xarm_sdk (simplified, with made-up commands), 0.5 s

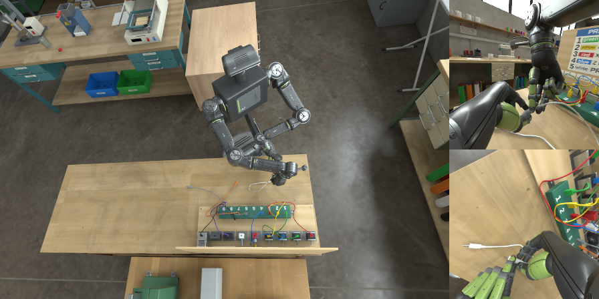R 488 -91 89, -75 -1 -66, 61 -42 -67, 1, tips 15 38 125, 24 55 126, 6 53 125, -10 42 56, -21 41 52. L 472 -74 80, 65 -43 -62, -72 -61 -34, 1, tips 15 -35 124, 16 -58 126, 7 -45 63, -10 -43 56, -22 -42 51. Base. Camera 863 -439 1492, -44 12 -89, 52 84 -15
right.set_servo_cartesian([488.1, -91.4, 89.0, -134.7, 18.9, 73.4])
right.set_gripper_position(13)
right.move_thumb(14.7, 37.6, 124.5)
right.move_index(23.9, 55.3, 126.0)
right.move_middle(6.2, 52.8, 125.5)
right.move_ring(-10.2, 41.6, 56.4)
right.move_little(-21.4, 40.6, 51.5)
left.set_servo_cartesian([471.6, -73.9, 79.6, -151.6, -45.0, -70.7])
left.set_gripper_position(9)
left.move_thumb(14.5, -35.4, 124.2)
left.move_index(15.7, -58.0, 126.3)
left.move_middle(6.5, -44.9, 62.6)
left.move_ring(-10.0, -43.3, 55.7)
left.move_little(-21.9, -41.7, 50.5)
base.move(0.0, 0.0, 0.0)

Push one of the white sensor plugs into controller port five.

right.set_servo_cartesian([488.2, -91.2, 89.5, -134.6, 19.0, 73.4])
right.set_gripper_position(0)
right.move_thumb(16.2, 50.5, 120.6)
right.move_index(22.0, 46.8, 123.0)
right.move_middle(5.7, 47.1, 122.9)
right.move_ring(-10.4, 42.8, 55.6)
right.move_little(-21.2, 41.2, 51.0)
left.set_servo_cartesian([471.6, -73.9, 79.0, -151.6, -44.9, -70.7])
left.set_gripper_position(124)
left.move_thumb(14.5, -26.2, 124.2)
left.move_index(14.7, -66.6, 125.1)
left.move_middle(6.6, -44.4, 68.3)
left.move_ring(-10.0, -40.6, 60.4)
left.move_little(-21.5, -40.1, 55.1)
